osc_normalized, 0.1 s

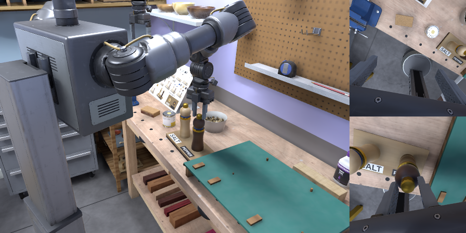R 514 -140 201, 0 0 -100, 14 -99 0, 37. L 555 290 468, 0 0 -100, 0 -100 0, 110. Base. Camera -319 -783 725, 65 61 -45, 69 -72 1

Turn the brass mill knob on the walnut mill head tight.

[0.000, 0.000, 0.000, -0.001, 0.001, 0.005, 1.00, 0.000, 0.000, 0.000, 0.000, 0.000, 0.000, -1.00, 0.000, 0.000, 0.000]
